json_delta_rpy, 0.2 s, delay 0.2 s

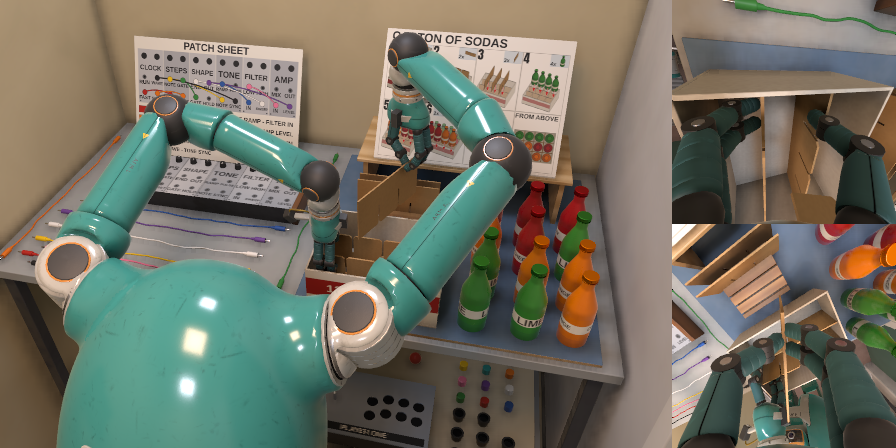R 557 -224 258, 2 -5 -100, -46 -89 4, 0, tips 0 -8 145, 12 7 146, -12 7 146. L 423 -93 105, 30 1 -95, 95 2 30, 50, tips 0 34 146, 12 -33 147, -12 -33 147. Base. Camera -503 -353 955, 75 20 -63, 25 -97 -2

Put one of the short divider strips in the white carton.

{"right": {"position": {"x": -18.8, "y": 8.0, "z": -2.5}, "rotation": {"roll": -0.8, "pitch": 0.0, "yaw": 8.0}}}
